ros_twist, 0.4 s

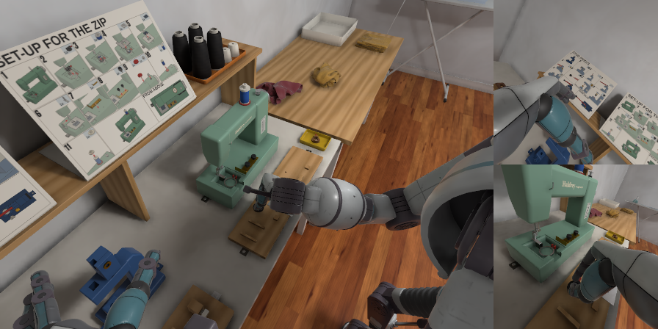R 547 134 71, 25 17 -95, 56 -83 0, 3, tips 21 42 154, 24 74 155, 9 56 79. L 420 598 455, 87 -37 -32, -42 -90 -9, 119, tips 21 13 152, 30 -130 154, 6 -130 154. Base. Camera 160 566 850, 50 -48 -72, -68 -73 1

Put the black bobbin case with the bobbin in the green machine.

right_twist: {linear: {x: 0.016, y: -0.006, z: 0.020}, angular: {x: 0.00, y: 0.00, z: -0.02}}
right_gripper: {position: 0.000}
right_thumb: {thumb_x: 0.000, thumb_y: 0.000, thumb_z: 0.000}
right_index: {index_x: 0.000, index_y: 0.000, index_z: 0.000}
right_middle: {middle_x: 0.000, middle_y: 0.000, middle_z: 0.000}
left_twist: {linear: {x: 0.000, y: 0.000, z: 0.000}, angular: {x: 0.00, y: 0.00, z: 0.00}}
left_gripper: {position: 0.119}
left_thumb: {thumb_x: 0.000, thumb_y: 0.000, thumb_z: 0.000}
left_index: {index_x: 0.000, index_y: 0.000, index_z: 0.000}
left_middle: {middle_x: 0.000, middle_y: 0.000, middle_z: 0.000}
cmd_vel: {linear: {x: 0.000, y: 0.000}, angular: {z: 0.000}}
